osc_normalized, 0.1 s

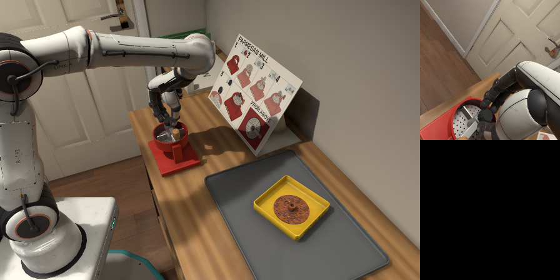R 350 367 170, -1 0 -100, -74 67 1, 25, tips 21 41 177, 34 85 178, 9 88 178, -14 57 94, -30 55 84. Camera 528 -448 786, -4 75 -66, 100 2 -4

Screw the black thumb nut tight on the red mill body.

[0.000, 0.000, 0.000, 0.000, 0.000, 0.000, 0.89, 0.000, 0.000, 0.000, 0.000, 0.000, 0.000, 0.002, -0.008, 0.001, 0.000, 0.000, -0.012, 0.006, 0.000, -0.012]
